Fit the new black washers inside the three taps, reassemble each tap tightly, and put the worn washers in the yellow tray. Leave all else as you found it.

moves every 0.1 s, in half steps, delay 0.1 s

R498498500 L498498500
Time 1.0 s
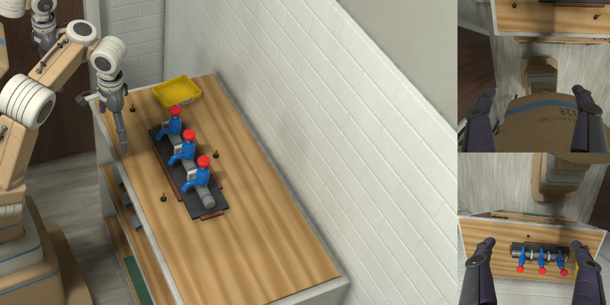C548 R448791530500600500453500588126t500426646i500574647e410733489 L399793583500600500547500412126t500575646i500426647e345733605

R496492500e500496504 L496492500e498494498
R496476500e500482502 L496478500e494478498
R496460498e498464504 L496460500e492462496
R496450498e494458510 L496450498e492454492
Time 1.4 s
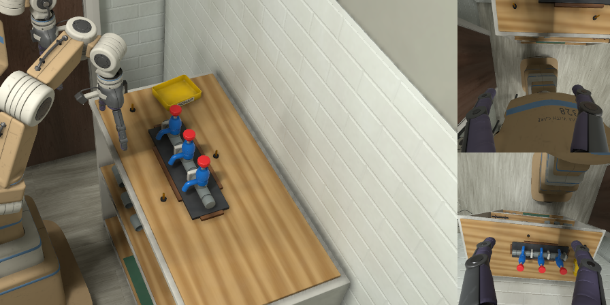C548 R448787530500600500453500588126t500426646i500574647e410731490 L399790583500600500548500412126t500575646i500426647e344731604

R498448500e492458514 L498448500e492454490
R498452502e498458510 L498452500e494454494
R498464502e510464498 L498466502e500460506
Re512482496 L498484500e502480508
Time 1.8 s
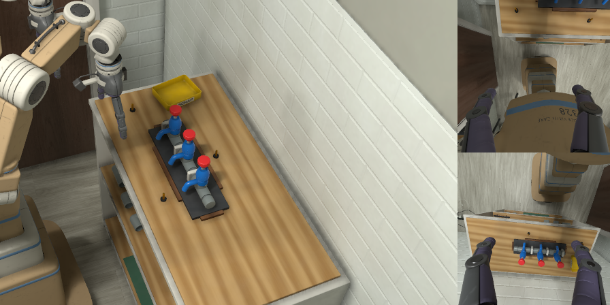C548 R448778530500600500453500588126t500426646i500574647e408722491 L399781583500600500547500412126t500575646i500426647e342720602

L500496500
hold
R498496498
hold
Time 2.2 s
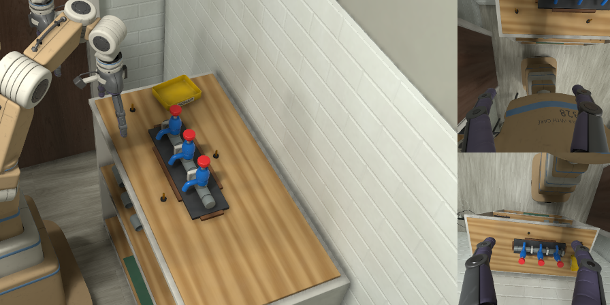C548 R448777530500600500453500588126t500426646i500574647e410719490 L400779583500600500547500412126t500575646i500426647e342718603

hold
B505501498
B514502495
B524503491
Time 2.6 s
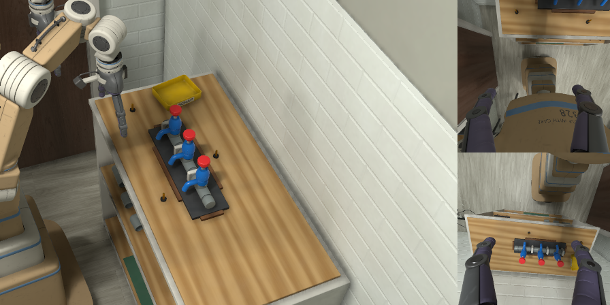C548 R449776530500600500453500588126t500426646i500574647e410719491 L400779583500600500547500412126t500575646i500426647e343718604

B532504488
B537505487
B539505486
B539505486
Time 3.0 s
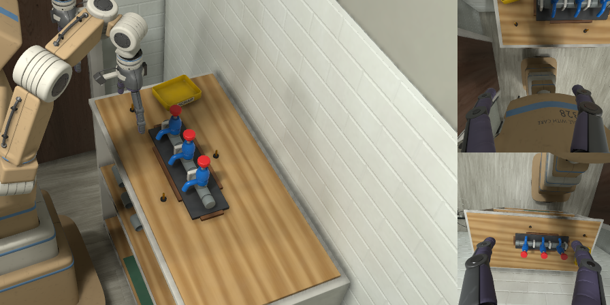C548 R461777535500600500456500590126t500426646i500574647e419719496 L414779590500600500544500410126t500575646i500426647e356718611

L494496498 B534504488
B524503491
B514502495
hold
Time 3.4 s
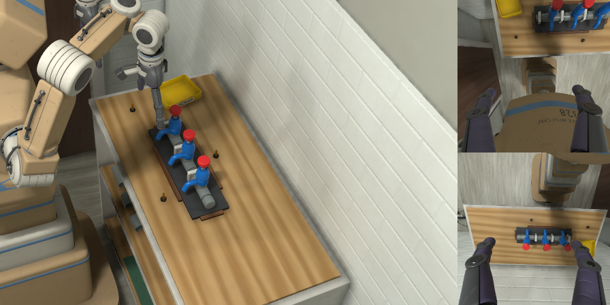C548 R472777539500600500459500591126t500426646i500574647e428719501 L426779595500600500541500409126t500575646i500426647e369718619

hold
hold
hold
hold
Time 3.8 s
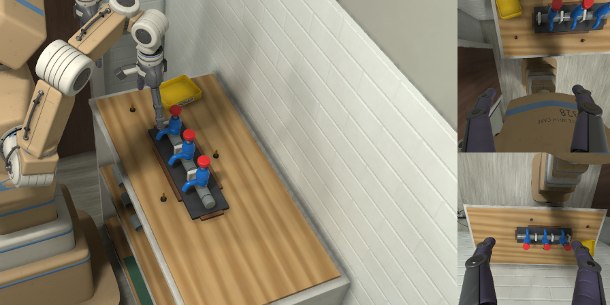C548 R471776538500600500459500591126t500426646i500574647e429719502 L426779595500600500541500409126t500575646i500426647e371718619

R498498502
hold
hold
hold
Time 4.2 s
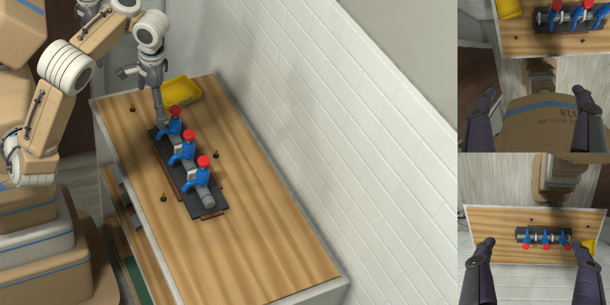C548 R471776539500600500459500591126t500426646i500574647e430719502 L426779595500600500541500409126t500575646i500426647e371718619

hold
R504508508500510500500t500504500i500496500 L506506506500502498500t500496500i500505500
R510520516500522500500t500512500i500488500e524510504 L516514512502508494500t500488500i500512500
R520538530498542500500e534518506 L532530524504516488500t500488500i500512500
R528552540500562498500t500510499i500490499e546522514 L546544534506524482500t500490500i500511500e530514548
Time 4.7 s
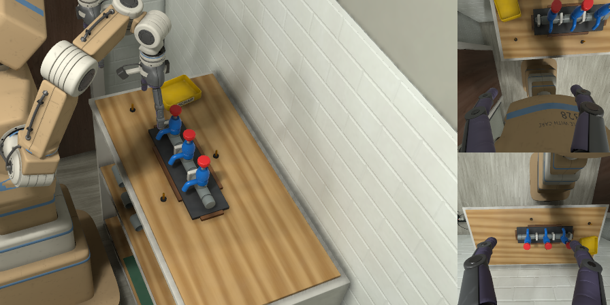C548 R472778540500600500464500593126t500428646i500571647e432720502 L428780596501600500540500408126t500572646i500429647e372718621

R532558546500578498500t500507500i500490500e552528519 L560556543506534474500t500493500i500511500e537522568
R534560548502590498500t500506500i500489500e550532527 L569564551508542466500t500495500i500511500e535530586
R532560546502594498500t500505500i500488500e546536534 L573568553506548460500t500495500i500511500e525534596
R530556542502592500500t500506500i500489500e542540538 L571568553502550458500t500494500i500511500e515540596
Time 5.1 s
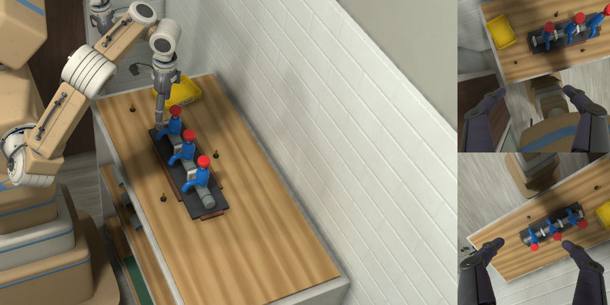C548 R480791550500600499520501598096t500442646i500555647e442726507 L442793605519598503516500401095t500558646i500446647e379722634

R528554542502592500500t500507500i500489500e538540542 L571568551498548458500t500493500i500511500e513548598
R530556542500594498500t500508500i500488500e536546546 L571570553496546460500t500492500i500511500
R532556542500592498500t500508500i500488500 L560564547494538468500t500492500i500511500
R532560542502590498500t500508500i500495500 L550560539494530476500t500492500i500505500
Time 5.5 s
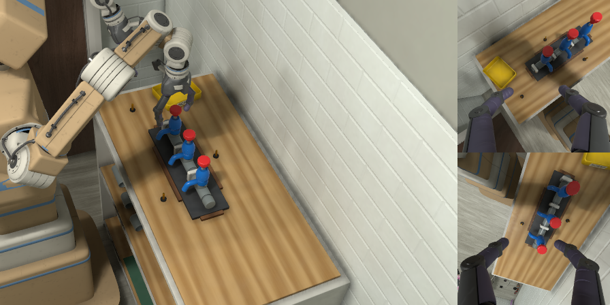C548 R486802558499600499572501570078t500449646i500543647e450734516 L456806614543590493484499401077t500551646i500457647e382732654

R530564542502586498500t500508500i500496500 L540554530496520482500t500492500i500505500
R528564538500576498500t500508500i500498500 L528544520498510490500t500492500
R524560530500556498500t500503500i500494499 L516530510t500500499
R518550522502534498500t500515497i500474493 L506518504500502498500t500490498i500517496
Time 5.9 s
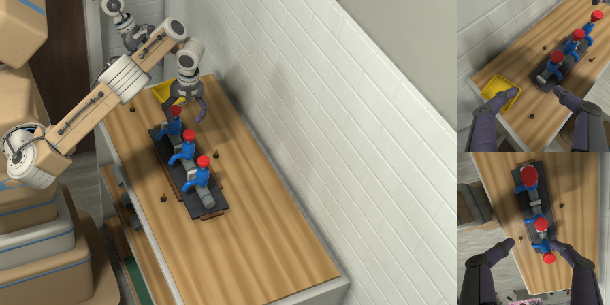C548 R494818568499600499600501506058t500460646i500535647e456748528 L467820622553582480465500406058t500540646i500465647e385744665

R510536512502516498500t500505499i500493499 Lt500495500i500501500
R502522504t500502500i500506501 L498500498t500487498i500515496
R498510498 Lt500500501i500492502
R498502496500500500500 Li500493501
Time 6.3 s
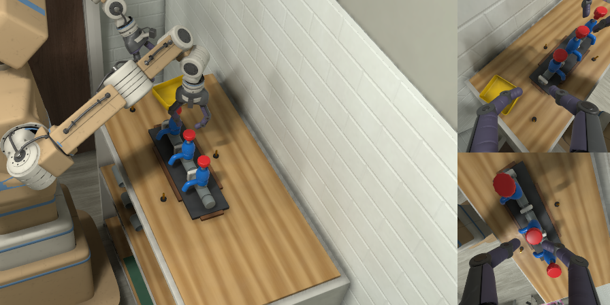C548 R497826572500600500599500490035t500469645i500521644e457756532 L468823623553582479464500407043t500533646i500473646e386745666

hold
hold
hold
hold
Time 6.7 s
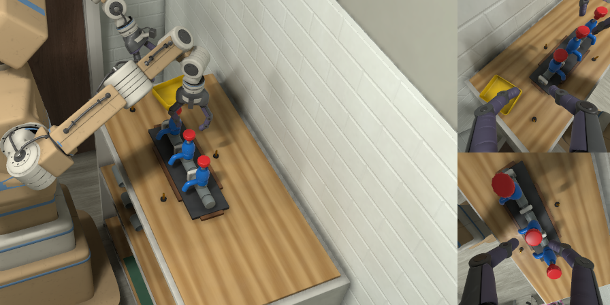C548 R497827572500600500599500490050t500466646i500533646e457756533 L468823623554582479464500407050t500533646i500467647e386745666

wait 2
R494498494 L498496496
R492496492 L498494496
L498494496
hold
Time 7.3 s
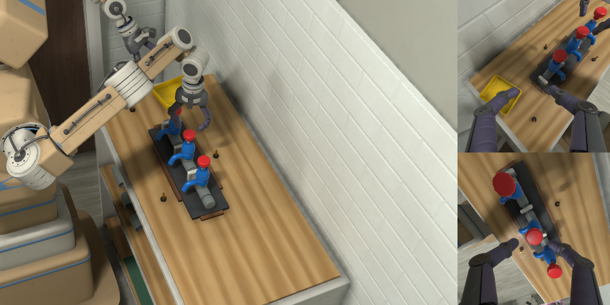C548 R497826572500600500599500490050t500466646i500533646e458756532 L468822623554582479464500407050t500533646i500467647e386745666

hold
R498514494 Lt500494500i500506500
R498532492 Lt500488500i500512500
R498556492 Lt500488500i500512500
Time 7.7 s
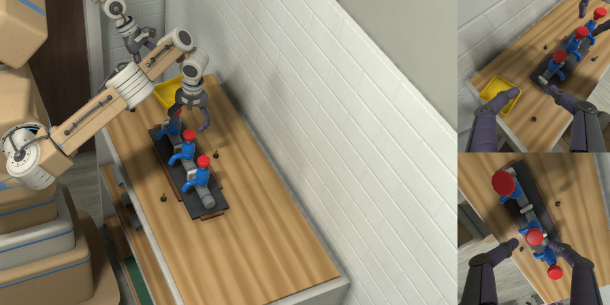C548 R497829571500600500599500490050t500466646i500533646e458756531 L468822623554582479464500407044t500531646i500469647e386745666

R496576494 Lt500498500i500505500
R496574496 Lt500489496i500515495
R496566496 Lt500496500i500504500
R496544498 Lt500486495i500518493
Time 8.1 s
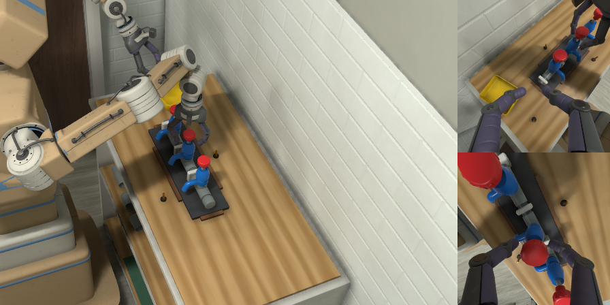C548 R497844571499600499599501490050t500466646i500533646e464764528 L468822623554582479464500407019t500519645i500483645e386745666

R496526498 Lt500501501i500497502
Lt500503501i500496502
R498500496 Lt500506503
R498498496
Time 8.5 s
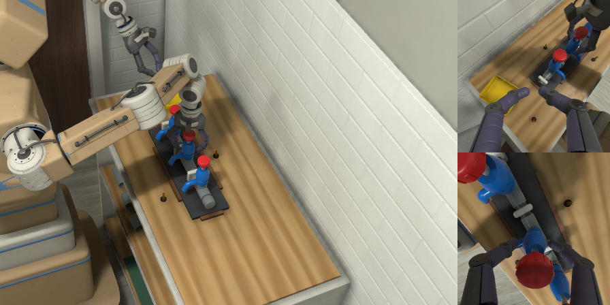C548 R497849571500600500599500490050t500466646i500533646e467769527 L468822623554582479464500407016t500517645i500484646e386745666

hold
Rt500505500i500494500
Rt500511500i500488500
Rt500512500i500488500
Rt500504499i500493499
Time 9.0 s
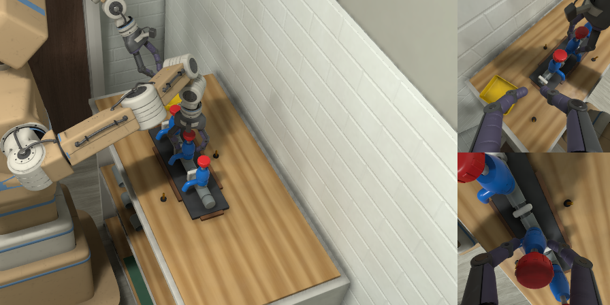C548 R497849571500600500599500490041t500471646i500529646e467769527 L468822623554582479464500407020t500519646i500482646e386745666

Rt500514495i500476491
Rt500528486i500457476
R496498496500496500500t500536480i500449466
R496496496500480500500
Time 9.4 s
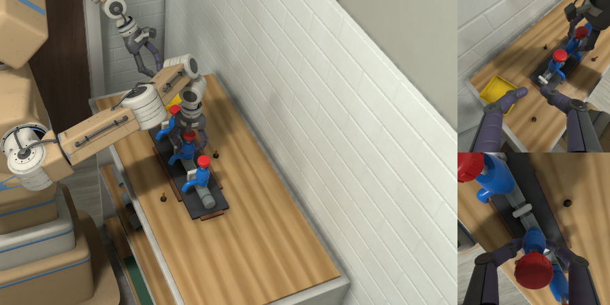C548 R497849571500600500600500490032t500476645i500524646e467769527 L468822623553582479464500407020t500519646i500482646e386745666

R496494498500460500500t500536480i500448466
R496494498500426500500t500536481
R496494496502398500500
R496496498502386500500
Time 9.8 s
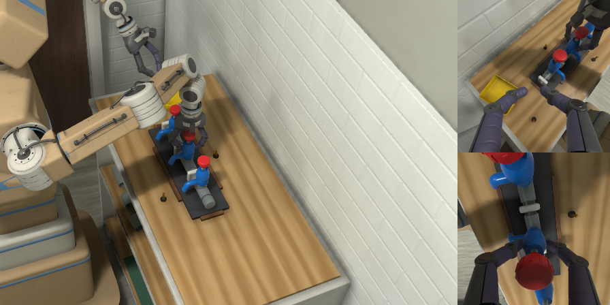C548 R497849571500600499596500529031t500477644i500524646e466768527 L468822623554582479464500407020t500519646i500482646e386745666

R496496498500380500500
R494494498500384500500
R494494498500382502500e494494506
R494496496500384502500e498502504
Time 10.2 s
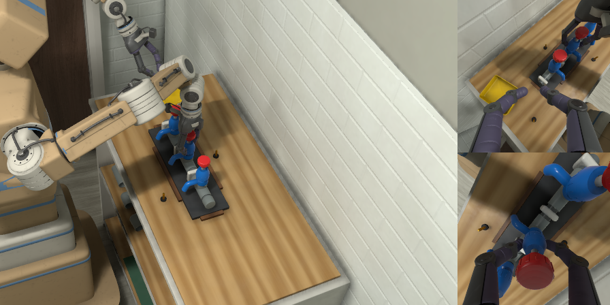C548 R497849571501600500550500587031t500477644i500525646e465764526 L469822623554582479464500407020t500519646i500482646e386745666

R492496496500382500500e498504506
R492496496500382500500e498504506
R492496496500384500500e496502510
R492496496500382500500e498504508
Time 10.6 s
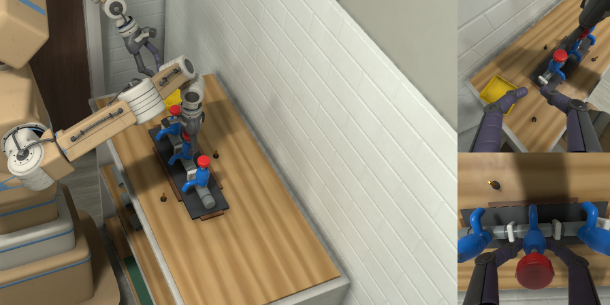C548 R498849571501600500457500590031t500477645i500524646e465763526 L469822623554582479464500407020t500519646i500482646e386745666

R492496494498384500500e498506508
R492496494498382500500e498506508
R492496494498382502500e496504508
R492496492500384502500e500504502
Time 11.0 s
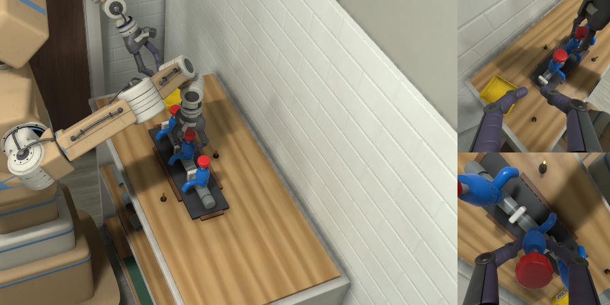C548 R498849572501600500403501526031t500477645i500524646e465763526 L468822623554582479464500407020t500519646i500482646e386745666

R494496492500384500500e500506504
R494496492500384500500e500508506
R494496492500382500500e498502506
R496496492500382500500e498502506
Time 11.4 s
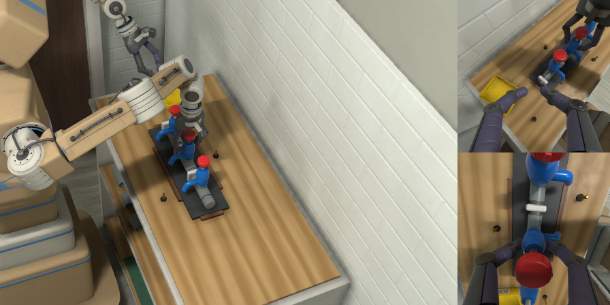C548 R497849572500600501411500454031t500476645i500523646e465763526 L468822623554582479464500407020t500519646i500482646e386745666

R496496492500384500500e498506508
R496496492498384500500e498508508
R498496492500384500500e498506508
R498496494500382500500e498504506
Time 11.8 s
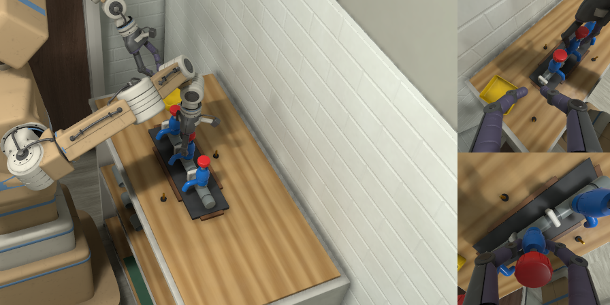C548 R497849571500600500489500401031t500476645i500523646e465763526 L468822623554582479464500407020t500519646i500482646e386745666

R498496494500384500500e496502508
R498496494500382500500e496502508
R498496494500382500500
R498496496500384500500
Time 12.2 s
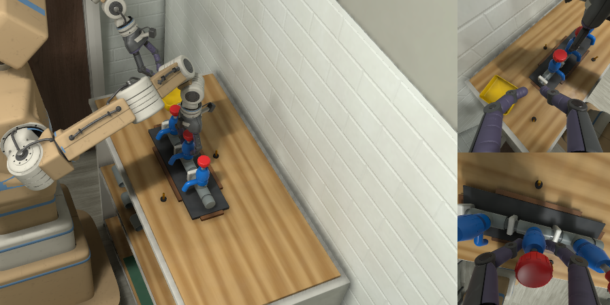C548 R497849571499600500568500427031t500476645i500524646e465762526 L468822623554582479464500407020t500519646i500482646e386745666

R496496496500386500500
R496496496500392500500
R494496498502404500500
R494496496502444500500
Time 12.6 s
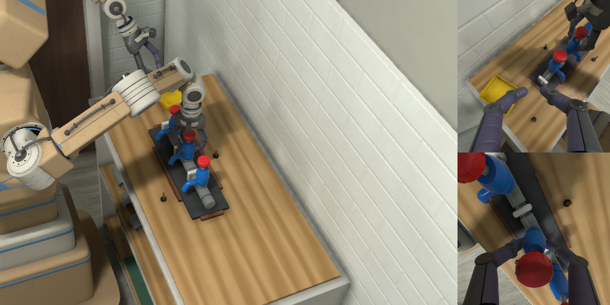C548 R497849571500600499600500499031t500477645i500524646e462758527 L468822623553582479464500407020t500519646i500482646e386745666

hold
R494496498500498500500
hold
R498498498
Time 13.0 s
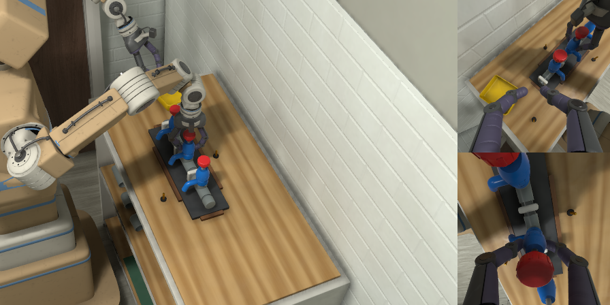C548 R497849571500600500599500515031t500477645i500524646e461756527 L468822623554582479464500407020t500519646i500482646e386745666

hold
hold
hold
R494496496t500531485i500454473
R494496496500502500500t500514495i500478492
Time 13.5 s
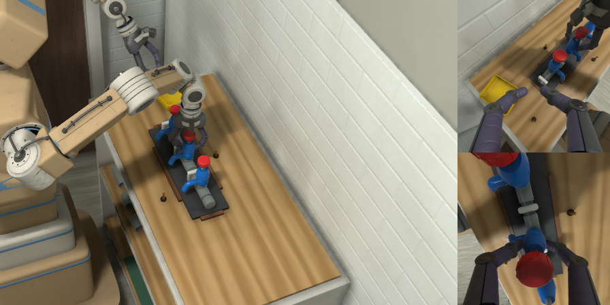C548 R497849571500600500599500515031t500477645i500524646e461756527 L468822623554582479464500407020t500519646i500482646e386745666

Rt500499500i500500501
R494496498500506500500t500497500i500502500
R496498498500520500500t500495500i500503500
R496498498500540500500i500501499
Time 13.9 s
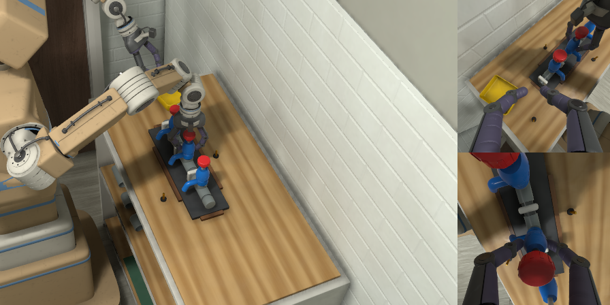C548 R497848571501600500599499511037t500475645i500529647e461756527 L468822623554582479464500407020t500519646i500482646e386745666

R498498498500574500500t500498500
R498498498500602500500
R498498498500618500500
R498498498500618500500e516538502
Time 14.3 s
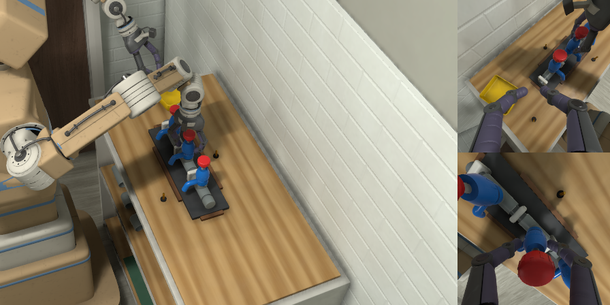C548 R497849571500600500589500454041t500472645i500529646e463758527 L468822623554582479464500407020t500519646i500482646e386745666

R498498496500622500500
R498498496500622500500t500499500i500501500
R498498498500620500500t500498501
R496498496498618500500e500518510
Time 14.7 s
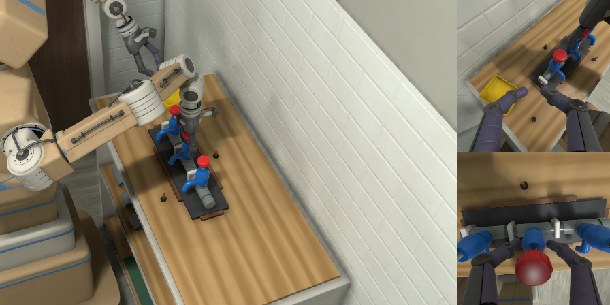C548 R497849571500600500520500402041t500472645i500529646e466764526 L468822623554582479464500407020t500519646i500482646e386745666

R496498496498620500500e496506510
R496498498500620498500
R498498498500620498500e498504506
R498498496500618500500
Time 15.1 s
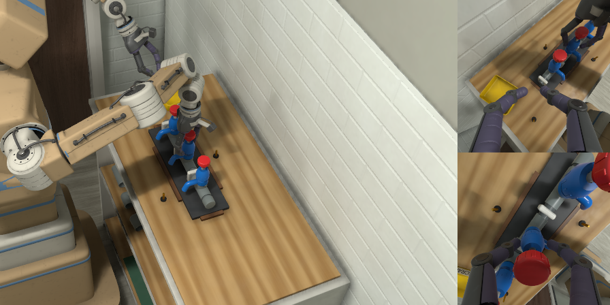C548 R497849571500600500437500422044t500470646i500530646e466766526 L468822623554582479464500407020t500519646i500482646e386745666

R498496496500618500500e496502508
R498498496500622500500e498502504
R496498496500620500500e498504506
R496498496500620500500e498504506
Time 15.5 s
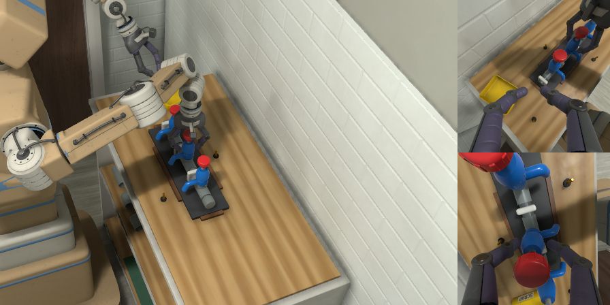C548 R497849571500600500400500499044t500470646i500530646e466766527 L468822623554582479464500407020t500519646i500482646e386745666

R498498498500618500500e498504506
R498498498500618500500e498506506
R496498496500622500500e498504506
R496498496500622500500e498502504
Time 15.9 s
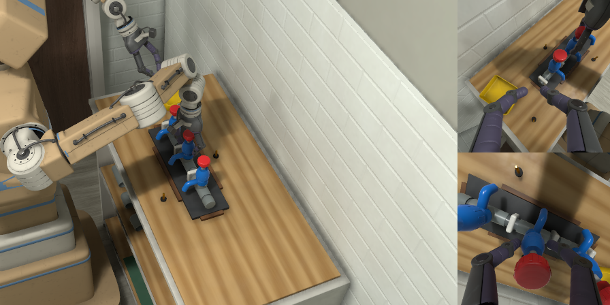C548 R497849571500600500435500576044t500470646i500530646e466766527 L468822623553582479464500407020t500519646i500482646e386745666

R498496496500622500500e498502504
R498498496500622500500e498506506
R498498498500618500500e498504506
R496498498500620500500
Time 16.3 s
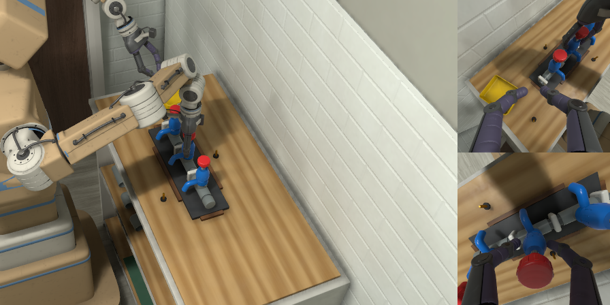C548 R497849571500600500518500598044t500470646i500530646e466766526 L468822623554582479464500407020t500519646i500482646e386745666

R496498498500620500500e500504502
R498498496500622498500
R498496496500612498500e500510506
R496498496500598500500
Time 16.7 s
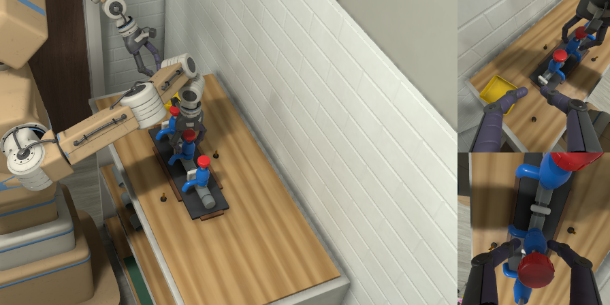C548 R497849571500600500587500550044t500470646i500530646e467767526 L468822623554582479464500407020t500519646i500482646e386745666

R496498496500562500500
R498498496500524500500
R498498498
hold
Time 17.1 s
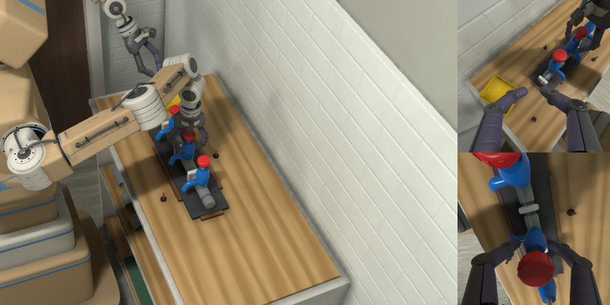C548 R497849571500600500599500514044t500470646i500530646e467769527 L468822623554582479464500407020t500519646i500482646e386745666

Rt500505500i500496500
R498498496
R500498498
Rt500503499i500495499
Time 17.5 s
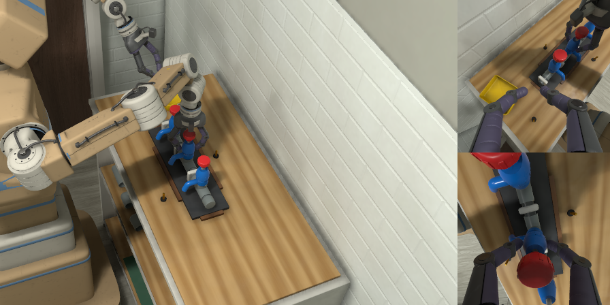C548 R497849571500600500599500515037t500474646i500528646e467769527 L468822623554582479464500407020t500519646i500482646e386745666

R498498498500498500500t500515495i500477493
Rt500529487i500459479
R498496496500492500500t500537480i500450468
R496496496502468500500t500536481i500452470
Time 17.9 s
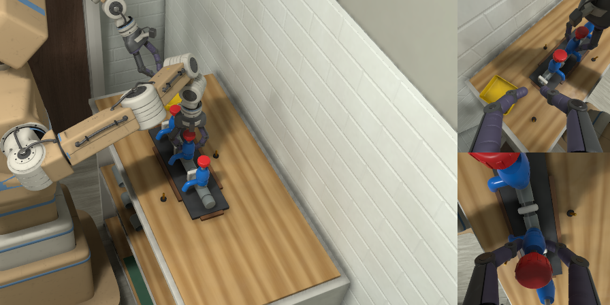C548 R497849571500600500599500516032t500476645i500524645e467769528 L468822623554582479464500407020t500519646i500482646e386745666

R496496496502438500500i500452471
R498496496500410500500i500453472
R498494498500392500500t500534483e488480508
R498494498500386500500
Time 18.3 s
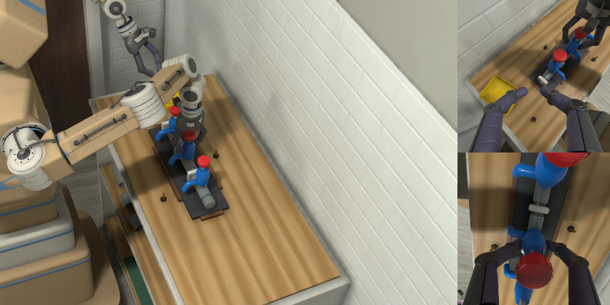C548 R497849571500600500578500563031t500477645i500524645e466767527 L468822623554582479464500407020t500519646i500482646e386745666

R498496498500384500500i500454473
R496496498500384500500e494492504
R496494498502382500500e500502502
R496494498500382500500
